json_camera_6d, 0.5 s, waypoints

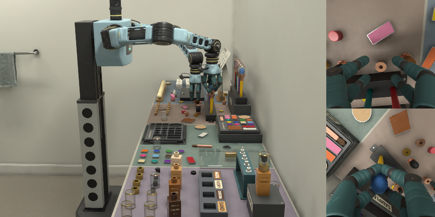R 246 -96 1970, 3 96 27, -66 -18 73, 0, tips 20 -4 130, 19 6 131, -19 2 128, -19 -6 131. L 182 -66 2201, 1 96 27, 19 -27 95, 37, tips 19 26 131, 19 -27 131, -19 -27 131, -19 27 131. Base. Camera 1424, -2 -96 -27
{"right": {"position": [0.246, -0.096, 1.970], "rotation": [-0.752, 0.202, -0.627, -0.658, -0.184, 0.730], "gripper": 0.000, "thumb": [0.020, -0.004, 0.130], "index": [0.019, 0.006, 0.131], "middle": [-0.019, 0.002, 0.128], "ring": [-0.019, -0.006, 0.131]}, "left": {"position": [0.182, -0.066, 2.201], "rotation": [-0.982, -0.038, 0.188, 0.191, -0.266, 0.945], "gripper": 0.037, "thumb": [0.019, 0.026, 0.131], "index": [0.019, -0.027, 0.131], "middle": [-0.019, -0.027, 0.131], "ring": [-0.019, 0.027, 0.131]}, "base": [0.000, 0.000, 0.000]}

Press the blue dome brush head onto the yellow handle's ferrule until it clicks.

{"right": {"position": [0.244, -0.086, 1.972], "rotation": [-0.752, 0.191, -0.630, -0.658, -0.195, 0.727], "gripper": 0.000, "thumb": [0.018, 0.016, 0.119], "index": [0.019, -0.024, 0.110], "middle": [-0.019, -0.022, 0.112], "ring": [-0.019, 0.023, 0.111]}, "left": {"position": [0.182, -0.066, 2.201], "rotation": [-0.982, -0.038, 0.187, 0.191, -0.266, 0.945], "gripper": 0.037, "thumb": [0.019, 0.026, 0.130], "index": [0.019, -0.027, 0.131], "middle": [-0.019, -0.027, 0.131], "ring": [-0.019, 0.027, 0.131]}, "base": [0.000, 0.000, 0.000]}
